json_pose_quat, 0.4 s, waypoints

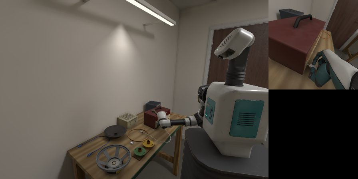R 278 -525 28, 32 -21 -93, -56 -83 -1, 0, tips 19 36 107, 20 57 108, 7 45 62, -10 43 55, -22 42 50. Base. Camera 326 591 646, 17 -96 -22, -98 -18 0
{"arm": {"position": [0.278, -0.525, 0.028], "rotation": [0.053, 0.938, -0.287, 0.185], "gripper": 0.000, "thumb": [0.019, 0.036, 0.107], "index": [0.020, 0.057, 0.108], "middle": [0.007, 0.045, 0.062], "ring": [-0.010, 0.043, 0.055], "little": [-0.022, 0.042, 0.050]}, "base": [0.000, 0.000, 0.000]}

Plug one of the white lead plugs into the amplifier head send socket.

{"arm": {"position": [0.282, -0.525, 0.030], "rotation": [0.053, 0.939, -0.286, 0.186], "thumb": [0.021, 0.055, 0.094], "index": [0.023, 0.038, 0.094], "middle": [0.006, 0.045, 0.063], "ring": [-0.010, 0.043, 0.056], "little": [-0.021, 0.042, 0.051]}}
